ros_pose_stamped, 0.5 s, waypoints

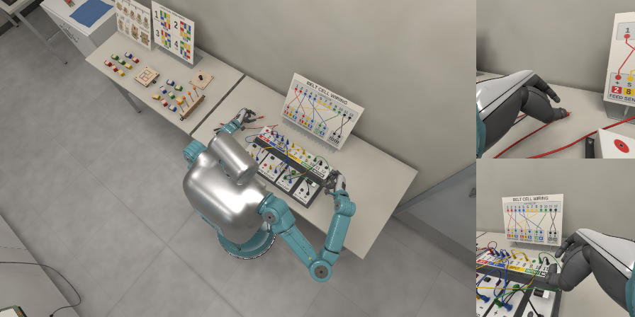R 376 -323 1061, 7 71 -70, 100 -9 0, 9, tips 17 30 106, 18 64 108, 7 44 75. L 519 251 908, 62 -45 -64, -73 -63 -27, 8, tips 15 -30 125, 15 -63 126, 6 -44 74. Base. Camera -136 -397 2387, 23 34 -91, 62 -77 -13
right_pose: {position: {x: 0.3760, y: -0.3231, z: 1.0615}, orientation: {x: -0.682, y: -0.622, z: -0.285, w: 0.260}}
right_gripper: {position: 0.0087}
right_thumb: {thumb_x: 0.0174, thumb_y: 0.0299, thumb_z: 0.1063}
right_index: {index_x: 0.0177, index_y: 0.0637, index_z: 0.1077}
right_middle: {middle_x: 0.0066, middle_y: 0.0435, middle_z: 0.0745}
left_pose: {position: {x: 0.5187, y: 0.2506, z: 0.9084}, orientation: {x: 0.799, y: -0.429, z: 0.418, w: 0.058}}
left_gripper: {position: 0.0082}
left_thumb: {thumb_x: 0.0152, thumb_y: -0.0301, thumb_z: 0.1247}
left_index: {index_x: 0.0152, index_y: -0.0628, index_z: 0.1255}
left_middle: {middle_x: 0.0061, middle_y: -0.0436, middle_z: 0.0744}
base: {forward: 0.0000, left: 0.0000, turn_left: 0.000}

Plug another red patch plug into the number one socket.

right_pose: {position: {x: 0.3762, y: -0.3230, z: 1.0616}, orientation: {x: -0.682, y: -0.622, z: -0.285, w: 0.260}}
right_gripper: {position: 0.0086}
right_thumb: {thumb_x: 0.0174, thumb_y: 0.0298, thumb_z: 0.1064}
right_middle: {middle_x: 0.0066, middle_y: 0.0436, middle_z: 0.0747}
left_pose: {position: {x: 0.5345, y: 0.2796, z: 0.8586}, orientation: {x: 0.787, y: -0.277, z: 0.522, w: 0.179}}
left_gripper: {position: 0.0090}
left_thumb: {thumb_x: 0.0153, thumb_y: -0.0299, thumb_z: 0.1249}
left_index: {index_x: 0.0148, index_y: -0.0636, index_z: 0.1256}
left_middle: {middle_x: 0.0060, middle_y: -0.0435, middle_z: 0.0744}
